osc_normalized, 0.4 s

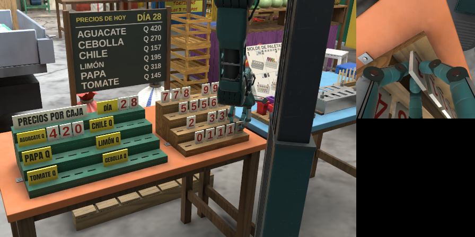R 24 -421 66, 8 6 -99, 34 93 9, 14, tips 0 -14 153, 13 7 153, -15 8 152. Base. Camera 60 1063 709, 14 -91 -39, -99 -16 2

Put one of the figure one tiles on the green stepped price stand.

[-0.001, -0.001, 0.022, 0.000, 0.000, 0.000, 0.92, 0.000, -0.002, 0.000, 0.006, 0.001, -0.005, 0.030, -0.020, 0.002, 0.000, 0.000, 0.000]
